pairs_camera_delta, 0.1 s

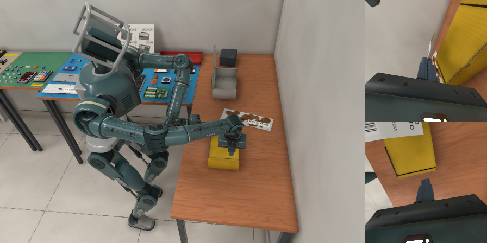R 216 138 1197, 10 61 79, 98 6 -17, 0. L 149 22 1303, 99 3 13, -11 69 71, 0. Base. Camera 1099, -8 -71 -70

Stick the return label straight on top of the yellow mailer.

R: position x=+0 y=+0 z=+0 | L: position x=+4 y=+40 z=+17 rotation rx=-0.5 ry=+2.6 rz=-2.5 grip=-1 | base forward=+0 left=+0 turn_left=+0.0
